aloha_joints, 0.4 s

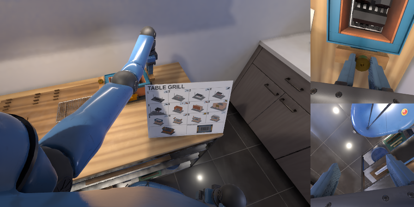R joints -1 -44 143 0 -99 1, 174 -214 839, 0 0 -100, 0 100 0, 94. L joints -1 65 35 0 -101 -58, 744 209 1020, 0 0 -100, 85 53 0, 29. Torso joints 673. Base. Camera 101 17 1589, 57 14 -81, 24 -97 0
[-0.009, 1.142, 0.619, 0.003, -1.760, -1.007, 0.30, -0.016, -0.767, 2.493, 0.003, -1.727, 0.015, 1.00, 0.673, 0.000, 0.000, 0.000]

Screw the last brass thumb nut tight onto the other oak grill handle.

[-0.010, 1.145, 0.609, 0.003, -1.756, -1.685, 0.20, -0.017, -0.765, 2.493, 0.003, -1.728, 0.016, 1.00, 0.672, 0.000, 0.000, 0.000]
